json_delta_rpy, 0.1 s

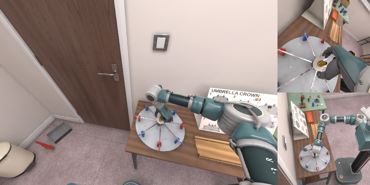R 512 3 100, 2 16 -99, -2 -99 -16, 61, tips 14 9 124, 24 84 125, 6 84 125, -10 40 66, -22 40 59. Base. Camera 133 27 638, 70 26 -67, 34 -94 0

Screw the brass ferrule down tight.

{"arm": {"position": {"x": -0.3, "y": 0.3, "z": 17.1}, "rotation": {"roll": 0.1, "pitch": -0.3, "yaw": 2.7}}}
